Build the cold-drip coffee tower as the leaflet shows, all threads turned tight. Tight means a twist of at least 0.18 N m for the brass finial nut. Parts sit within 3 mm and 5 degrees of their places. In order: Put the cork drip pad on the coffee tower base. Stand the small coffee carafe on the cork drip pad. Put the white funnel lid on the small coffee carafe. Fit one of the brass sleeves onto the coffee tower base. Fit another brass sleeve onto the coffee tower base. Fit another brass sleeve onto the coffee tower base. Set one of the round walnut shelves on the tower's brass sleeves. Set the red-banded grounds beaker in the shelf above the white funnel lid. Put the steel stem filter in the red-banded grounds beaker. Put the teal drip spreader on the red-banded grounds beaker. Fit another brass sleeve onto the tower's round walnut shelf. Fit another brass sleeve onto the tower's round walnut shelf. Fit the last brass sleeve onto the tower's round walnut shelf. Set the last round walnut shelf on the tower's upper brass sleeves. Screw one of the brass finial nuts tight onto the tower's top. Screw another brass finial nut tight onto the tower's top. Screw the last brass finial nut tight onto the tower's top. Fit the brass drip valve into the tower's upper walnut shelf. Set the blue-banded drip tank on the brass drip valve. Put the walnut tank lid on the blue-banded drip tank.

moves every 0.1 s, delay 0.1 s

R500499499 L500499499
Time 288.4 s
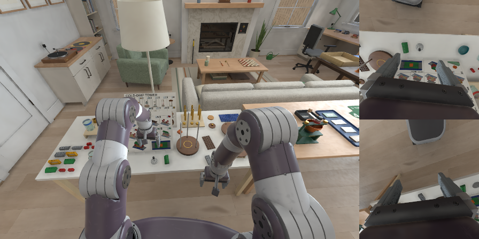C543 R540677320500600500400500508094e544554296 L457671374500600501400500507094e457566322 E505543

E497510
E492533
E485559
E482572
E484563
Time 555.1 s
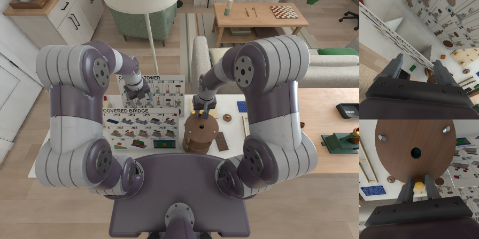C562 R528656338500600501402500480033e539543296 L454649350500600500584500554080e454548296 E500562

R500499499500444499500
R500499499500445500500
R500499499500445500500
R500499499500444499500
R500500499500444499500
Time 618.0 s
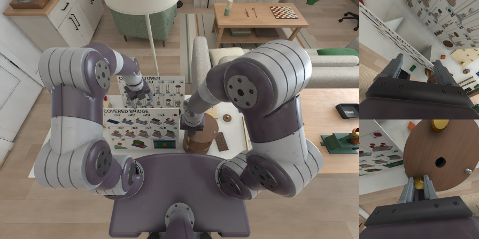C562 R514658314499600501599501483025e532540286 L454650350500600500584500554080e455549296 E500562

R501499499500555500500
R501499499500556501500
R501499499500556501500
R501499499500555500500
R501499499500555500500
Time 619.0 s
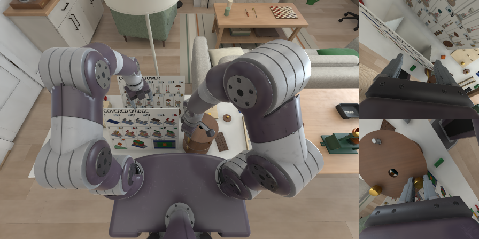C562 R513658314500600501441501420025e532540286 L454650350500600500584500554080e455549296 E500562

R501499499500532501500
R501499499500529500500
R501499499500529500500
R500499500500528500500
R501499500500526501500
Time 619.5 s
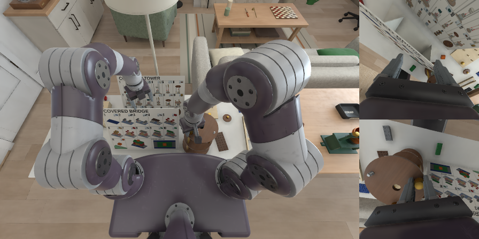C562 R514658314500600501405500468025e532540286 L454650350500600500584500554080e454549297 E500562

R501499500500517501500
hold
hold
R501499499500512500500
R501499499500523500500
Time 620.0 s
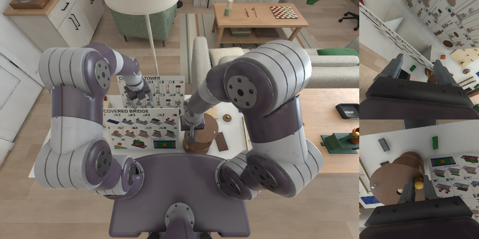C562 R513658314499600501400499492025e532540286 L454650350500600500584500554080e455549296 E500562

R501499499500527500500
R501499499500526500500
R501500499500517500500
hold
hold
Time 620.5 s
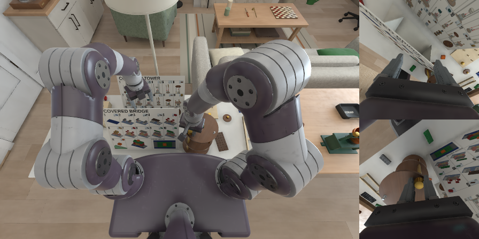C562 R513658314500600501405499532025e532540286 L454650350500600500584500554080e454549296 E500562

hold
R501500499500511500500
R501500499500522501500
R501500499500527501500
R501499499500526500500
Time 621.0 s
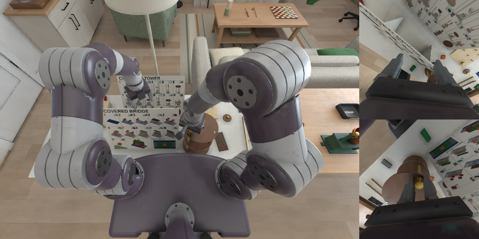C562 R513658314499600501411499546025e532540286 L454650350500600500584500554080e454549296 E500562

R501499499500517500500
R501499499500507500500
hold
hold
R501499499500501500510
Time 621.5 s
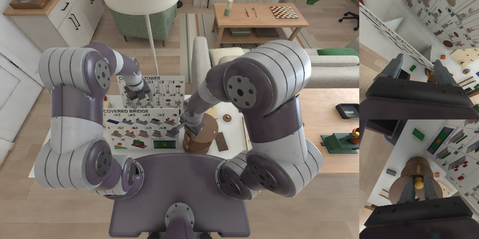C562 R513658314499600501425499566025e532540286 L454650350500600500584500554080e454549296 E500562

R501499499500501500509
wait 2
R500500499
hold
R500497499
R500487499
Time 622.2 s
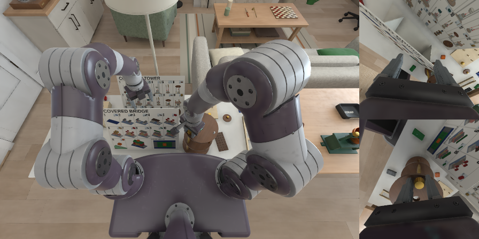C562 R513658314499600501426499567034e532540286 L454650350500600500584500554080e454549296 E500562

R500477500500499500500
R501480506500496500500
R501488515500493500500
R500497526500488500500
R499502533500483500500
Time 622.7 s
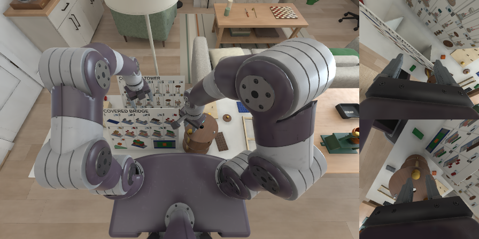C562 R513650319499600501421499561034e535537283 L454650350500600500584500554080e454549297 E500562

R500505536500481500500
R500505537501480500500
R500505537501480500500
R501506536501481500500
R503508535501481500500
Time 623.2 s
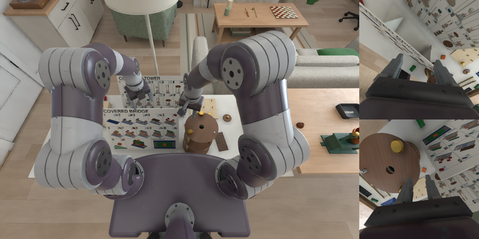C562 R513652338499600500404499529034e533542295 L454650350500600500584500554080e454549296 E500562

R505511535501481500500
R508515533501480500500
R511518530501480500500
R513521527501481500500
R515524523501481500500
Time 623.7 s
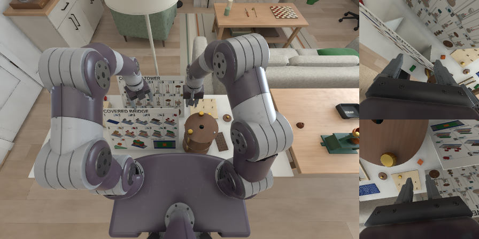C562 R517660356499600499400499494034e532551309 L454650350500600500584500554080e454549296 E500562

R517526518501481500500
R519528514502481500500
R521529511502481499500
R521530509501480499500
R521530508501480500500
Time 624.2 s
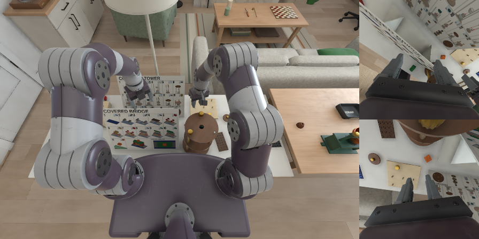C562 R526675365499600500409499460034e535563321 L454650350500600500584500554080e454549296 E500562

R521529508501481500500
R521530508501481500500
R521530507501481500500
R521530508501480499500
R521529508501481499500
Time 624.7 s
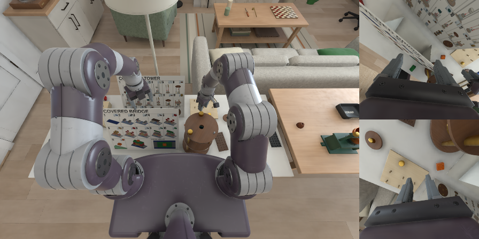C562 R538691370499600500429499430034e541576329 L454650350500600500584500554080e454549296 E500562

R521530508501481500500
R521530508501480500500
R520529508501481500500
R520530507501481500500
R519528507501482499500
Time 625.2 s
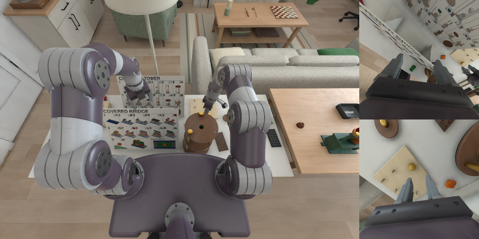C562 R548707375499600500458499409034e548591335 L454650350500600500584500554080e454549296 E500562

R517523506501485499500
R510514504501491500500
hold
R500499499
hold
